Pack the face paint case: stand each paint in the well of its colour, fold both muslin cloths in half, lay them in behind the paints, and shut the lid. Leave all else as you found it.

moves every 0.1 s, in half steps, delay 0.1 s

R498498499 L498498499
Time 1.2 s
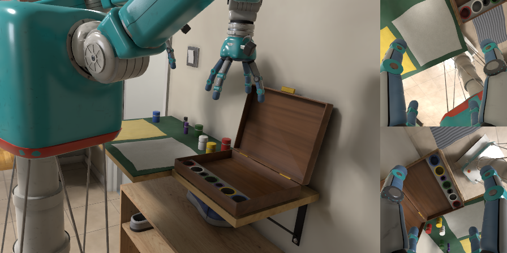C517 R525535440501600500421501562126t500427623i572500623m500572623r428500623e515468369 L472528501501600500578499438126t500573623i573500623m500427623r427500623e413485542

B496500496
B487500484
L496496495 B476501467
R494494488 L494494488 B464501453
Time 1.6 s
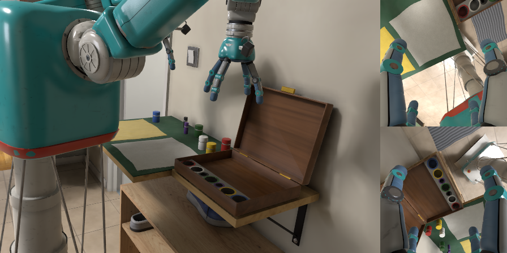C517 R522536435500600499423501564126t500427623i572500623m500572623r428500623e512468366 L471529497500600499576499436126t500573623i573500623m500427623r427500623e413485541

B455500442
R496496495 B449499430
R498498499 L500498500 B446499421
B446499414
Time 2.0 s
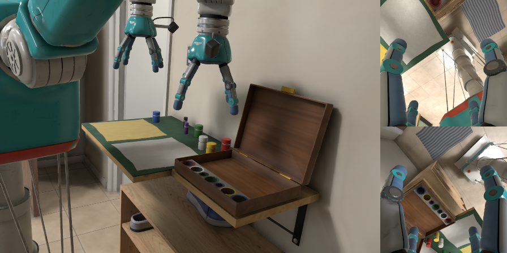C517 R504535403501600500433500574126t500427623i572500623m500572623r428500623e487468339 L462528472501600500567499426126t500573623i573500623m500427623r427500623e412485526

R497498498 B449498413
B456496420
B465496426
B476496441
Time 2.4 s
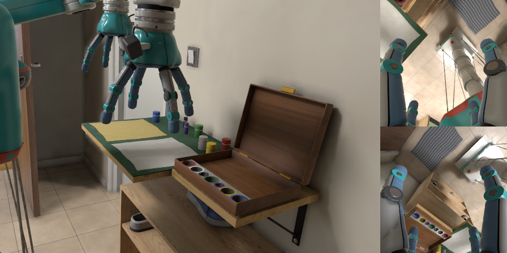C517 R482535372501600500446500584126t500427623i572500623m500572623r428500623e454469311 L452528447501600500554499416126t500573623i573500623m500427623r427500623e411485508

R505498504 B488496459
R504498505 B503496471
B517496474
L508500503 B531496473
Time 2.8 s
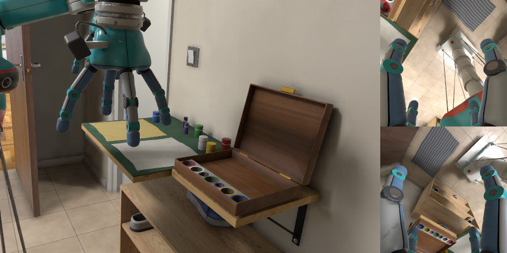C517 R475535359501600500456501590126t500427623i572500623m500572623r428500623e437468300 L453528436501600500544499410126t500573623i573500623m500427623r427500623e418485500

B543497469
B552497463
B558497454
B561496450
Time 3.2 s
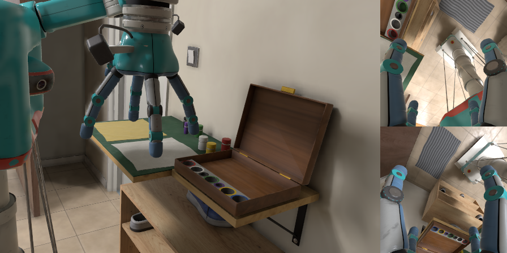C517 R486535353501600500468501595126t500427623i572500623m500572623r428500623e439468299 L474528433501600499532499405126t500573623i573500623m500427623r427500623e444485500

B559495452
B555494459
B548493473
B537492488
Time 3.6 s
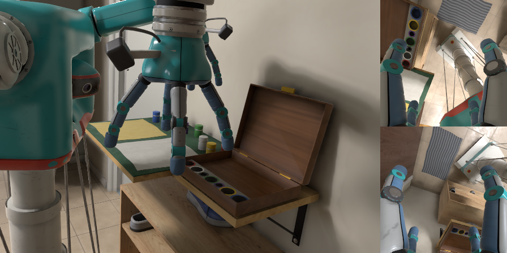C517 R495535344500600499486501599126t500427623i572500623m500572623r428500623e439468299 L499528425500600499513499401126t500573623i573500623m500427623r427500623e482485496

R497496500 B523491501
B511490514
L489494502
hold
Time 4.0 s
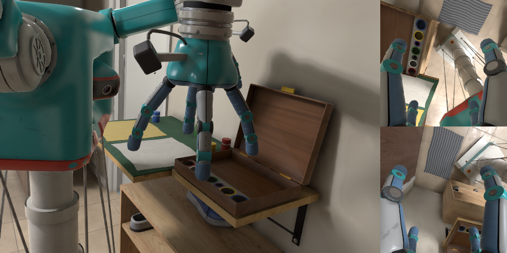C517 R502535344500600499488501599126t500427623i572500623m500572623r428500623e444468300 L507528424500600499512499401126t500573623i573500623m500427623r427500623e495485494

hold
hold
hold
B500500500
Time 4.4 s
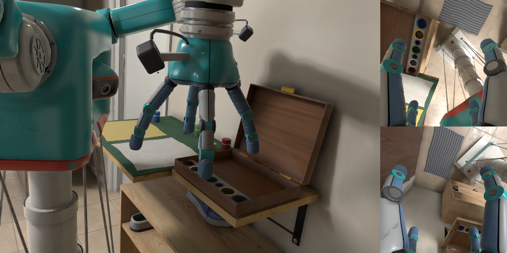C517 R502535344500600500487501599126t500427623i572500623m500572623r428500623e446468301 L507528424500600499512499401126t500573623i573500623m500427623r427500623e494485495

R498504499e498498506 L498504499
R496518499e494500515 L496516499e500520500
R499534502e493508522 L499534502e502536501
R502542501e493516522 L502544501e502544501
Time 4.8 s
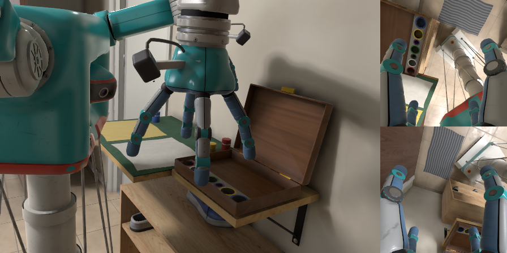C517 R501539344500600499487501599126t500427623i572500623m500572623r428500623e445468302 L506531425500600499512499401126t500573623i573500623m500427623r427500623e494487495

R498544499e494518521 L501544498e503546500
R497536498e493518520 L497536498e501540498
R497520498e490512520 L496522499e500528500
Re492498517
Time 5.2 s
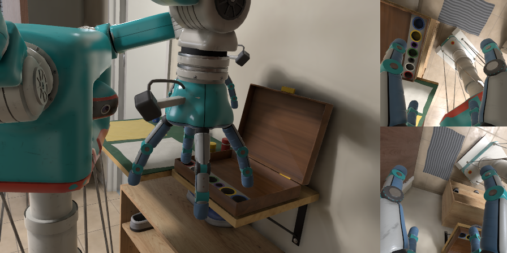C517 R502548344500600500487500599126t500427623i572500623m500572623r428500623e444471307 L507541424500600499512499401126t500573623i573500623m500427623r427500623e494497495

hold
L498496499
hold
hold
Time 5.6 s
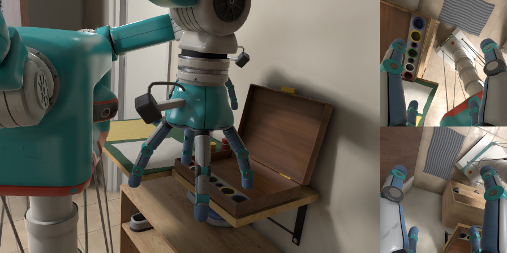C517 R502548344500600500487500599126t500427623i572500623m500572623r428500623e443471309 L507541424500600499512499401126t500573623i573500623m500427623r427500623e494498495

hold
hold
R498496496501498498500
R499496494502496497500
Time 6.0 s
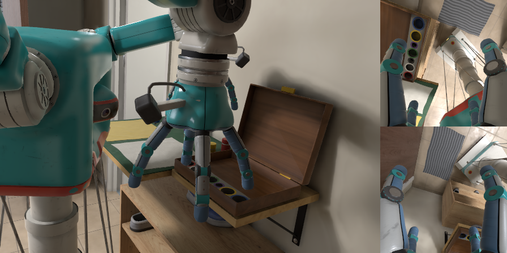C517 R502548344500600500487500599126t500427623i572500623m500572623r428500623e443471309 L507541424500600499512499401126t500573623i573500623m500427623r427500623e494498495

R499494492504494498500
R501494488505492496500
R501494488505490496500
R501494488506486495500 L499498502
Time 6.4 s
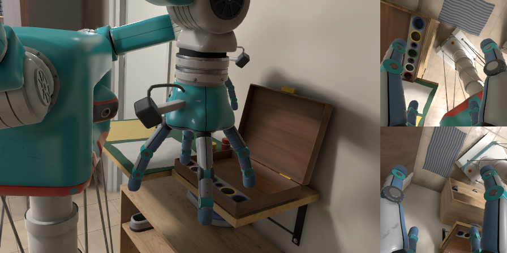C517 R502547342503600503482497598126t500427623i572500623m500572623r428500623e441474306 L507541424500600499512499401126t500573623i573500623m500427623r427500623e494498495

R501496488506484495500
R501498488506484495500e489526474
R503500490509480494500e492534471
R504502491509476494500e493536472
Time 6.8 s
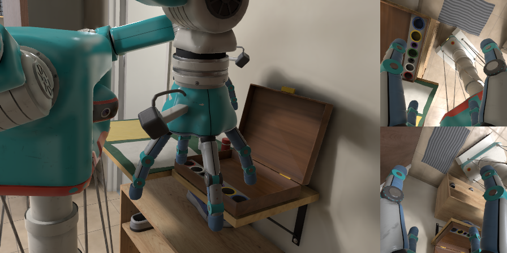C517 R503547340506599509470493595126t500427623i572500623m500572623r428500623e438478302 L507541425500600499512499401126t500573623i573500623m500427623r427500623e495498496

R504502495509474494500e498538473
R504504501509472494500e503538472
R506506505510468493500e508540473
R508508509509464492500e511540476
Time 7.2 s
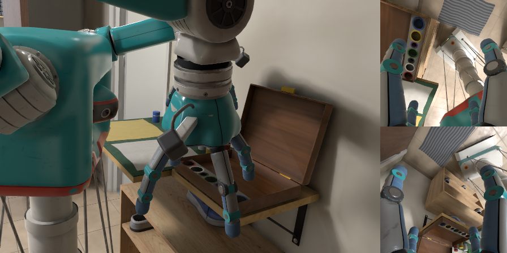C517 R504548339508598518451488586126t500427623i572500623m500572623r428500623e437486296 L507541425500600499512499401126t500573623i573500623m500427623r427500623e495498495

R509510514508462493500e520540480
R508510519506460495500e528538483
R510508523505456494500e531532486
R511508526504454491500e537530490
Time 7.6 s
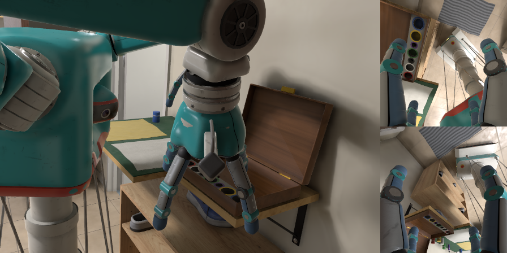C517 R507550342506596526427487567126t500427623i572500623m500572623r428500623e441495291 L507541425500600499512499401126t500573623i573500623m500427623r427500623e494498495

R510508530502454491500
R510506533500452493500
R509504532498452493500
R507502530496452492500e542506507
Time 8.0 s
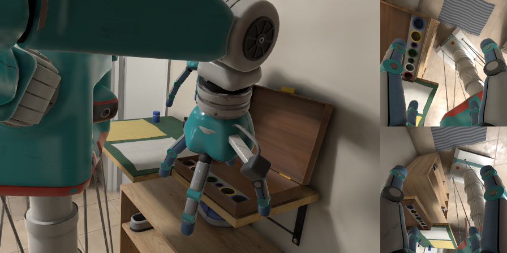C517 R509552349502596528407491536126t500427623i572500623m500572623r428500623e450500290 L507541425500600499512499401126t500573623i573500623m500427623r427500623e495498495

R507500530496452492500e542496511
R507496530493450492500e542490514
R506496525490454493500e540486517
R506494519489458492500e534482518
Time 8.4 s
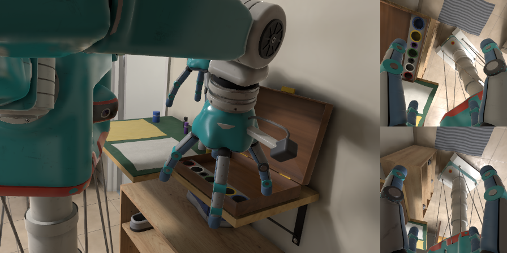C517 R511553355497597523400497501126t500427623i572500623m500572623r428500623e460500292 L507541425500600499512499401126t500573623i573500623m500427623r427500623e495498495

R504492518489460492500e531482518
R504492515489462494500e528482519
R504492511489466494500e523478520
R504490508488470493500e518476519
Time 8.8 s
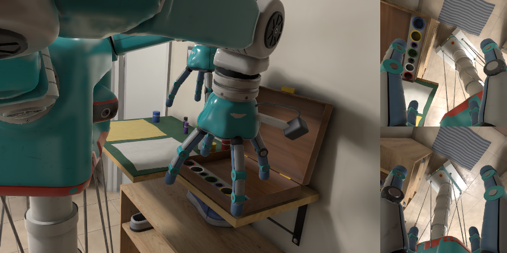C517 R512552358497599514404501472126t500427623i572500623m500572623r428500623e467496296 L507541425500600499512499401126t500573623i573500623m500427623r427500623e495498495

R501490506488472496500e515478516
R500490503490476497500e512480517
R502490501491482496500e509482514
R502490501491484496500e506482512
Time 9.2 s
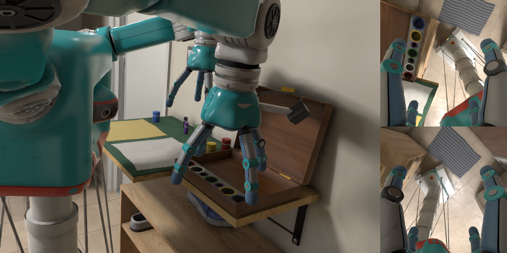C517 R513550359498600505412501453126t500427623i572500623m500572623r428500623e470491299 L507541425500600499512499401126t500573623i573500623m500427623r427500623e495498495

R500492500494488498500e506488509
R500494500496492499500e504494505
R500496500
R500496500498498499500
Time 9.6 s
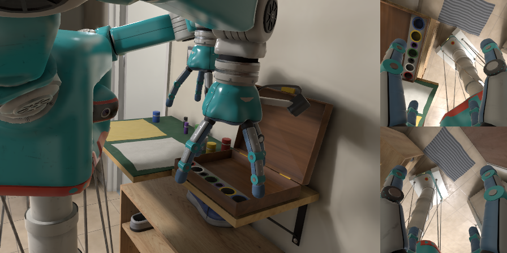C517 R514549359500600500416500446126t500427623i572500623m500572623r428500623e471489301 L507541425500600499512499401126t500573623i573500623m500427623r427500623e495498495

hold
hold
hold
hold
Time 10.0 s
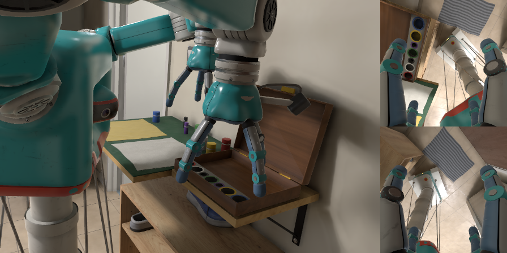C517 R514549359500600500416500446126t500427623i572500623m500572623r428500623e471488302 L507541425500600499512499401126t500573623i573500623m500427623r427500623e495498495

hold
R496496499
hold
R497496500
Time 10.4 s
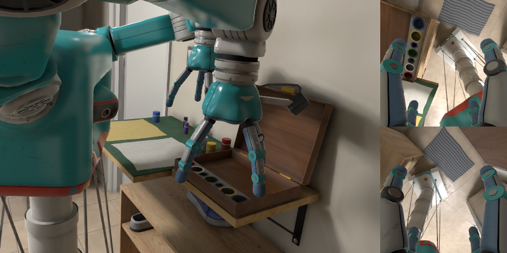C517 R514549359500600500416500446126t500427623i572500623m500572623r428500623e471488301 L507541425500600499512499401126t500573623i573500623m500427623r427500623e495498495

hold
hold
L497500510500494500500t500493500i493500500m500507500r507500500
L496504522500486500500t500488500i488500500m500512500r512500500
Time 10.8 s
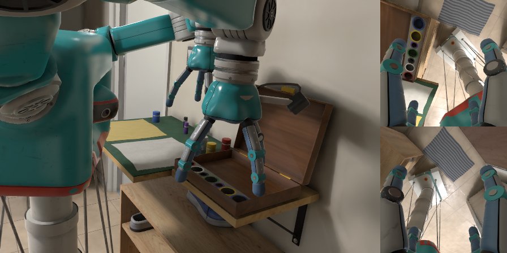C517 R514549359500600500416500446126t500427623i572500623m500572623r428500623e471488301 L507541425500600499513499401126t500573623i573500623m500427623r427500623e495498495

L497508540500476500500t500488500i488500500m500512500r512500500
L497512555500470500500t500491500i489500500m500511500r511500500
L495514564500466500500t500494500i489500500m500511500r511500500
L494514565500462500500t500495500i489500500m500511500r511500500
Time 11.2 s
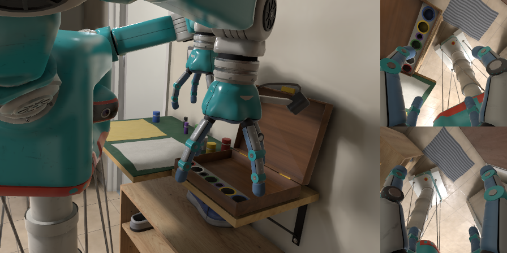C517 R514549359500600500416500446126t500427623i572500623m500572623r428500623e471488301 L506543434500600499531499405104t500559623i558500623m500442623r442500623e495499504

L494514565500462500500t500495500i489500500m500511500r511500500
L494514565500462500500t500494500i489500500m500511500r511500500
L495516566502462501500t500493500i489500500m500511500r511500500
L495516566502462501500t500492500i488500500m500512500r512500500
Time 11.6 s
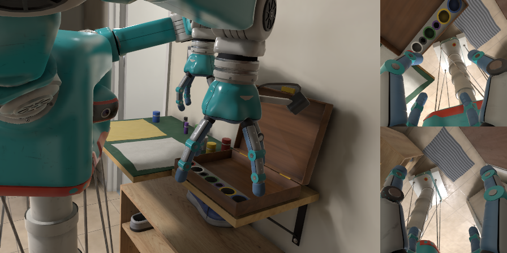C517 R514549359500600500416500446126t500427623i572500623m500572623r428500623e471488301 L506547449501600499557499418085t500552624i546500623m500454624r454500623e493500518

L494514565500462500500t500491500i488500500m500512500r512500500
L494514565500462500500t500491500i488500500m500512500r512500500
L495514566500462500500t500490500i494500500m500506500r506500500
L497516565500462500500t500488500i494500500m500506500r506500500
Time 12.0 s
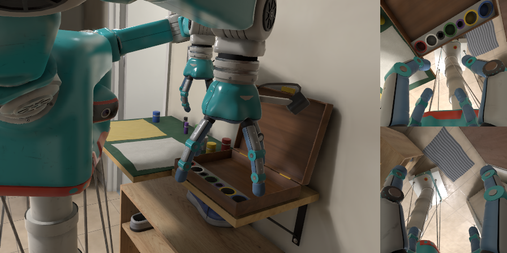C517 R514549359500600500416500446126t500427623i572500623m500572623r428500623e471488301 L505551463500600499578499438061t500542624i533500624m500467624r467500624e488501532

L495514564502464501500i498500500m500502500r502500500
L495514566502462501500t500491497i484500495m500516495r516500495
L495514566500462500500t500496500i499500500m500501500r501500500
L495516566500462500500t500491497i488500496m500512496r512500496
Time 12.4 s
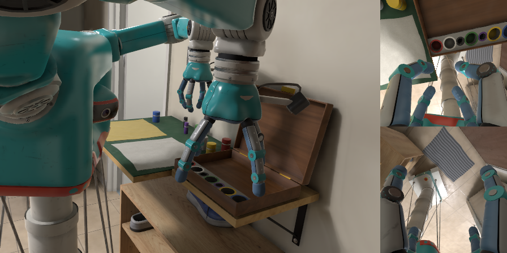C517 R514549359500600500416500446126t500427623i572500623m500572623r428500623e471488301 L504555478500600499593500463041t500530622i524500622m500476622r476500622e481503545

L494516565500462500500t500499501i506500502m500494502r494500502
L495514564500464500500i505500501m500495501r495500501
L495514564502464501500
L494514565502462501500
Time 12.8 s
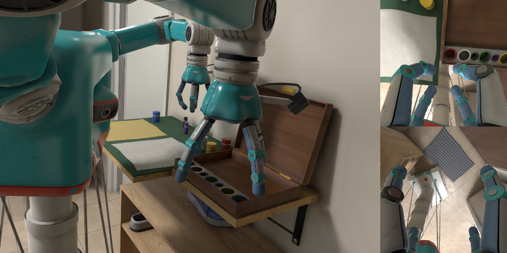C517 R514549359500600500416500446126t500427623i572500623m500572623r428500623e471488301 L504559492500600499600500490040t500528623i526500623m500474623r474500623e472505556

L495516566500462500500
L495516566500462500500
L495516566502462501500e452500531
L495514564503462500500e452496527
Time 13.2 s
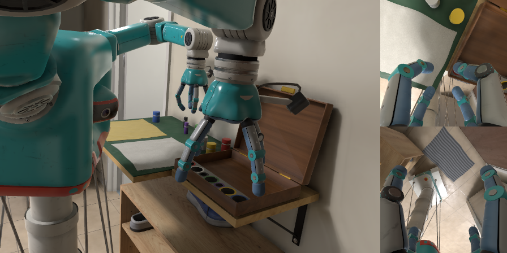C517 R513549359500600500416500446126t500427623i572500623m500572623r428500623e471488301 L503563507500600499598500520043t500528623i528500623m500472623r472500623e462506564

L495514564501462498500
L494514565500464500500
L495514566500462500500
L497516565500462500500
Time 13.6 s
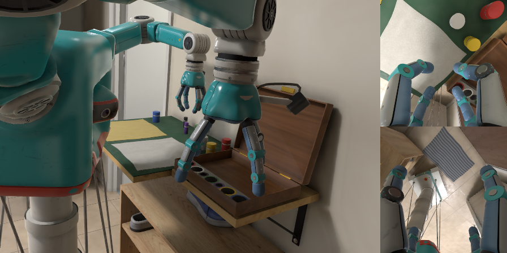C517 R513549359500600500416500446126t500427623i572500623m500572623r428500623e471488301 L502566521500600500589500546043t500528623i528500623m500472623r472500623e451506570

L495516566500462500500
L494514565502464501500
L494514565503462500500
L497514565501462498500
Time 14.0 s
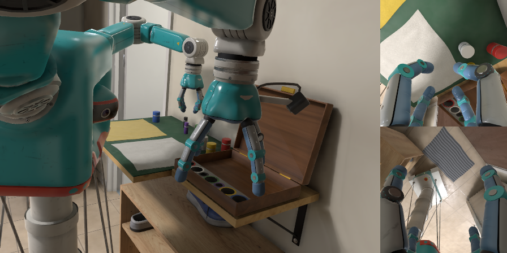C517 R513549359500600500416500446126t500427623i572500623m500572623r428500623e471488301 L502570535500600500572500570043t500528623i528500623m500472623r472500623e442507574

L495516566500462500500
L494516565500462500500
L495514564500462500500
L497514565500462500500
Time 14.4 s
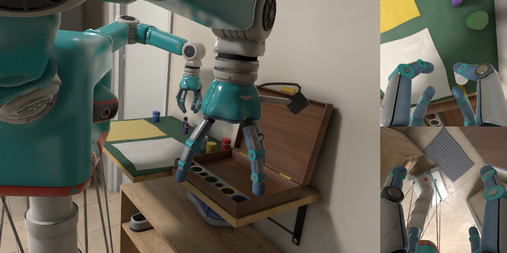C517 R513549359500600500416500446126t500427623i572500623m500572623r428500623e471488301 L501574550500600499549500587043t500528623i528500623m500472623r472500623e435507575

L495514566500462500500
L494516565502464501500
L495516564503464500500
L495518564501462498500
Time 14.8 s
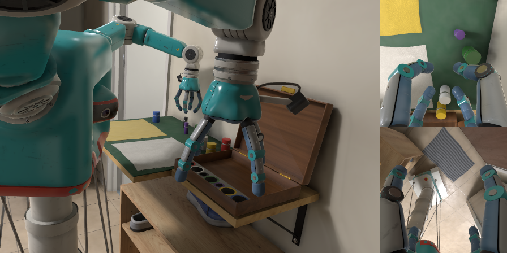C517 R513549359500600500416500446126t500427623i572500623m500572623r428500623e471488301 L500578564500600500522501598043t500528623i528500623m500472623r472500623e431508576

L496524562500464500500
L495534556500468500500
L496540535503480500500e507506500
L498538513502492501500
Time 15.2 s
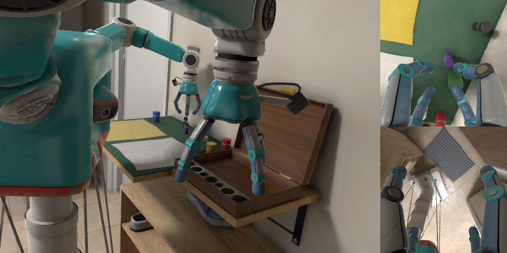C517 R513549359500600500416500446126t500427623i572500623m500572623r428500623e471488301 L500585577500600499497501600043t500528623i528500623m500472623r472500623e430510577

L500520503500498500500
hold
hold
hold
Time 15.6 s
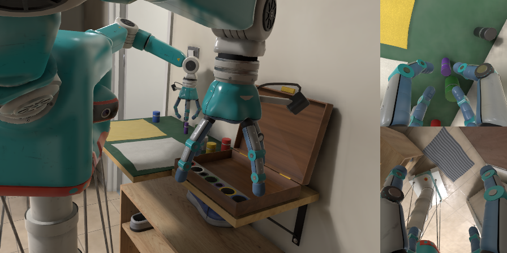C517 R514549359500600500416500446126t500427623i572500623m500572623r428500623e471488301 L500589578500600499495500600043t500528623i528500623m500472623r472500623e432511577

hold
hold
hold
L497496500
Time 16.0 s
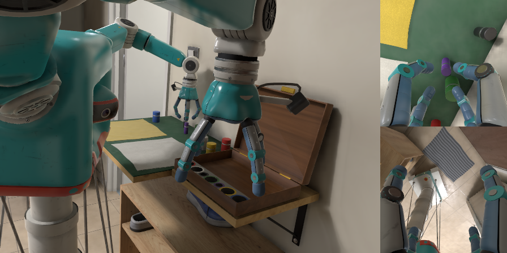C517 R514549359500600500416500446126t500427623i572500623m500572623r428500623e471488301 L500589577500600500495500600043t500528623i528500623m500472623r472500623e432511577

hold
L498496499
hold
hold
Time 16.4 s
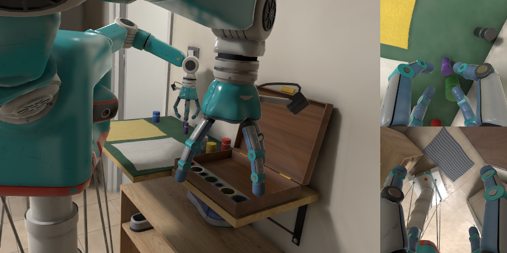C517 R513549359500600500416500446126t500427623i572500623m500572623r428500623e471488301 L500589577500600500495500600043t500528623i528500623m500472623r472500623e432511577

L503514502t500495500i495500500m500505500r505500500
L505530504
L503538502t500495500
L502536501t500495500i495500500m500505500r505500500
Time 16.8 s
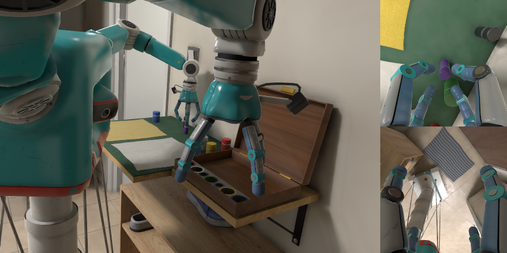C517 R514549359500600500416500446126t500427623i572500623m500572623r428500623e471488301 L500593578500600500495500600036t500524623i525500623m500475623r475500623e433512577

L499522502t500495500i495500500m500505500r505500500
Lt500495500
Lt500495500i495500500m500505500r505500500
L498496499t500495500i495500500m500505500r505500500
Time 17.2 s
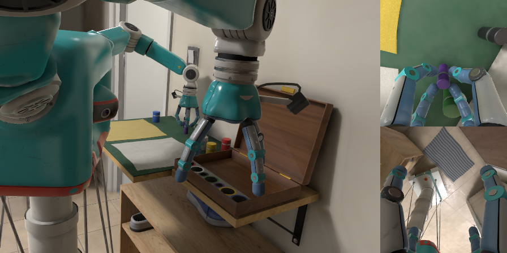C517 R513549359500600500416500446126t500427623i572500623m500572623r428500623e471488301 L501598578500600500495500600026t500519623i520500623m500480623r480500623e435514577

Lt500495500i495500500m500505500r505500500
Lt500495500i495500500m500505500r505500500
Lt500495500i495500500m500505500r505500500
Lt500500499i495500500m500501500r505500500
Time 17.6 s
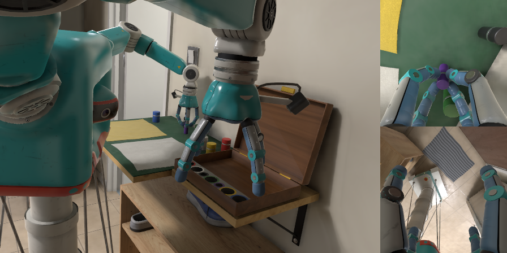C517 R513549359500600500416500446126t500427623i572500623m500572623r428500623e471488301 L501597578500600500495500600016t500513623i515500623m500484624r485500623e435514577

Lt500498499i498500499m500503499r502500499
Lt500494497i493500496m500509496r507500496
Lt500490496i487500493m500514493r512500493
Lt500489494i485500491m500517490r515500491
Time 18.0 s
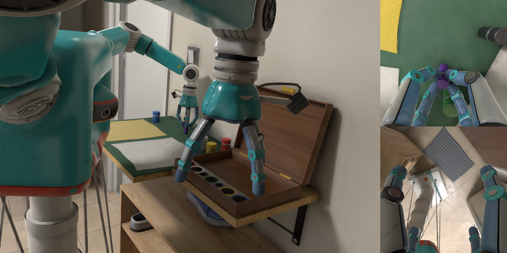C517 R514549359500600500416500446126t500427623i572500623m500572623r428500623e471488301 L501597578500600500495500600014t500512623i514500623m500485624r486500623e435514577

Lm500516491
Lr514500492
L500494500
L500480500i486500493
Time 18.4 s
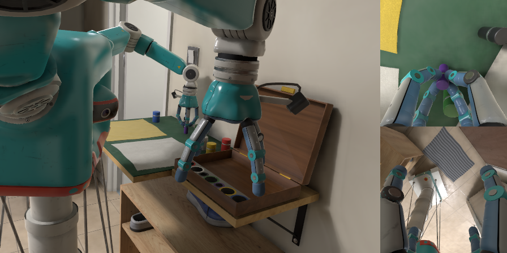C517 R514549359500600500416500446126t500427623i572500623m500572623r428500623e471488301 L501597578500600500495500600013t500512623i513500623m500486623r487500622e435514577

L498458499
L499430494
L502412484
L509418454
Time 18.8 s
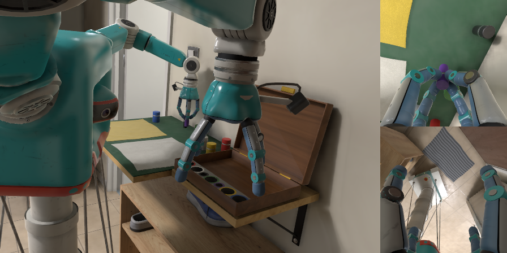C517 R513549359500600500416500446126t500427623i572500623m500572623r428500623e471488301 L501586577500600500495500600013t500512623i513500623m500486623r487500622e432511577

L515438424
L520464403
L522484394
L521494391e548496489
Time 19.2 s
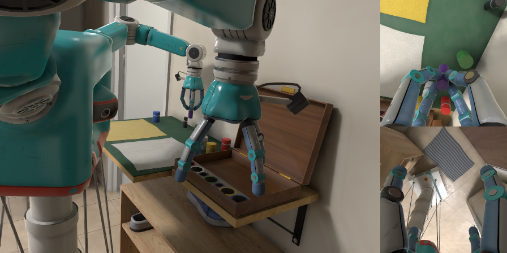C517 R513549359500600500416500446126t500427623i572500623m500572623r428500623e471488301 L504576560500600500495500600013t500512623i513500623m500486623r487500622e434508576

L520494390e556498485
L520494390
L520496390499500502500
L521494391
